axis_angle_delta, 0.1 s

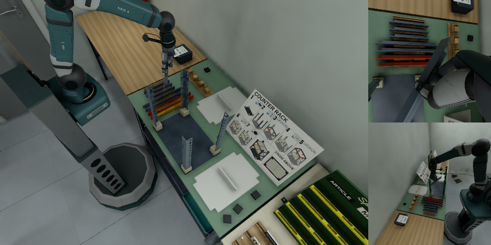R 399 -235 1200, -47 -35 -81, 70 41 -58, 0, tips 35 53 116, 21 47 121, 5 40 64. Base. Camera -94 -798 1908, 40 37 -84, 68 -73 0

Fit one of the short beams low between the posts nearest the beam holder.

position: -1.9 -4.8 2.9; rotation: 0.01 -0.05 -1.00 22.1; thumb: -1.5 0.4 -0.1; index: 0.1 0.1 0.0; middle: 0.0 0.0 0.0
base: 0.0 0.0 0.0
